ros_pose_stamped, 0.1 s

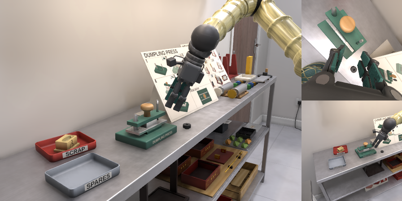R 584 -149 119, 42 -3 -91, 22 -97 13, 48. Camera 420 768 373, 25 -93 -26, -97 -26 -1
pose: {position: {x: 0.5842, y: -0.1489, z: 0.1194}, orientation: {x: 0.969, y: 0.120, z: 0.212, w: 0.039}}
gripper: {position: 0.0477}

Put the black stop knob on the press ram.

pose: {position: {x: 0.5703, y: -0.1707, z: 0.1062}, orientation: {x: 0.969, y: 0.205, z: 0.137, w: 0.023}}
